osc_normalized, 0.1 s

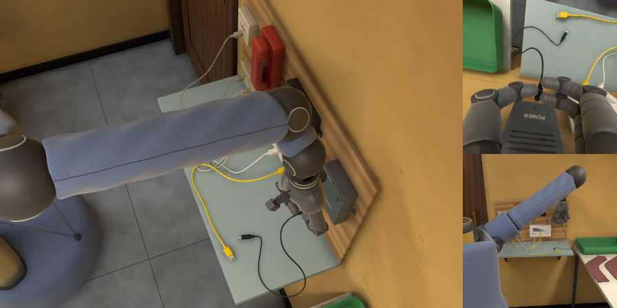R 380 -982 209, 12 -5 -99, 38 93 0, 3, tips 0 -14 158, 15 11 159, -15 11 160. Base. Camera -102 -1177 1238, 41 34 -85, 64 -77 0

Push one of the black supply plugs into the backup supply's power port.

[0.023, -0.013, -0.003, 0.000, 0.000, 0.000, 1.00, 0.000, 0.000, 0.000, 0.000, 0.000, 0.000, 0.000, 0.000, 0.000, 0.000, 0.000, 0.000]
